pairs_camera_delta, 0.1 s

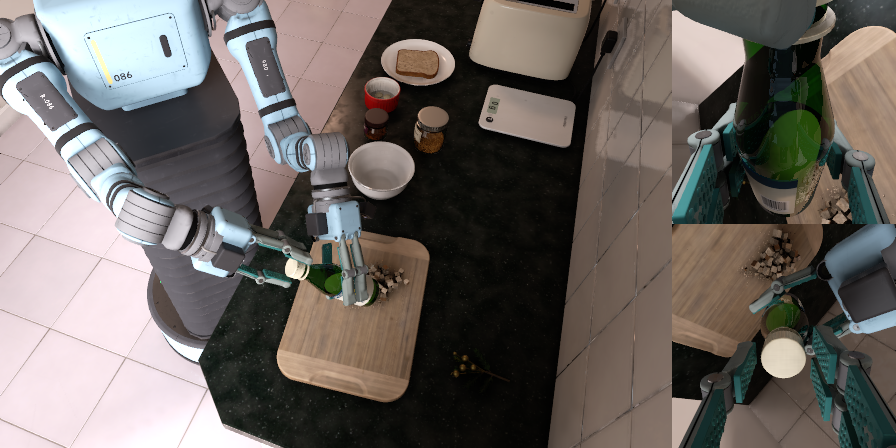R -73 64 812, 75 32 58, 55 -79 -27, 43. L 11 111 877, 12 99 9, -60 0 80, 52. Camera 915, 0 -59 -81

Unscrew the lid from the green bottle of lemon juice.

R: position x=-1 y=+0 z=-1 grip=-22 | L: position x=+0 y=-1 z=+0 grip=-10
